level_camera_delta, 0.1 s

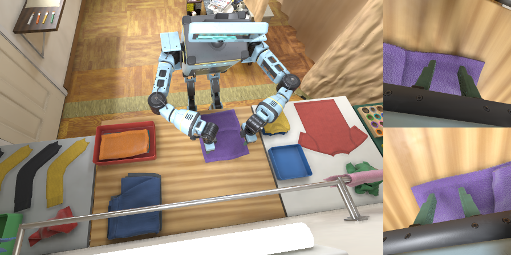R 111 1016 358, 2 100 -5, -19 5 98, 44. L 339 1018 412, 0 100 -4, 19 -4 -98, 44. Base. Camera 1835, 2 90 43, 100 -2 0

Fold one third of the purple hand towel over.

R501498496500500501500 L501499497500500500500
